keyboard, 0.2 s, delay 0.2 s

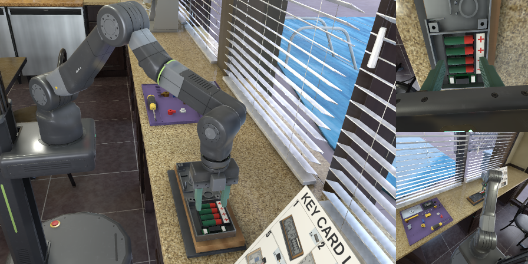R 63 592 649, 0 100 0, 97 0 24, 56. Base. Camera 1544, 3 51 86, 100 -5 0

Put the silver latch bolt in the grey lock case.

> a9 w48 q1
